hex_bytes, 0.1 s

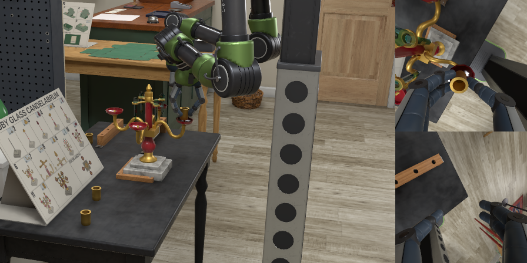R -30 530 2132, 30 88 37, 51 -47 71, 65, tips 0 -42 146, 12 40 147, -12 40 147. L -21 529 1776, -8 100 3, 98 7 17, 17, tips 0 17 144, 12 -18 146, -12 -17 146. Base. Camera 1491, 1 32 95, 100 -3 0

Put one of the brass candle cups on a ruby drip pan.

8008008008008008007B98008008008008008008008008008048017F2800800800D8380080C8028007E48028007E4801800800800
